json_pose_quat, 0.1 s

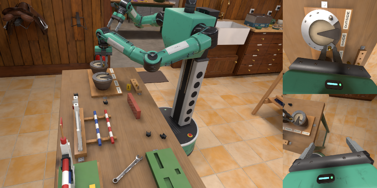R 456 -414 266, 56 12 -82, 20 -98 0, 110. L 642 -81 119, 0 0 -100, -95 33 0, 21. Base. Camera 1030 1105 698, -43 -72 -55, -88 46 9
{"right": {"position": [0.456, -0.414, 0.266], "rotation": [0.031, -0.949, -0.098, -0.299], "gripper": 0.110}, "left": {"position": [0.642, -0.081, 0.119], "rotation": [0.000, -0.580, 0.814, 0.000], "gripper": 0.021}, "base": [0.000, 0.000, 0.000]}

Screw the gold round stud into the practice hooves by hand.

{"left": {"position": [0.643, -0.081, 0.119], "rotation": [0.002, -0.581, 0.814, -0.002], "gripper": 0.000}}
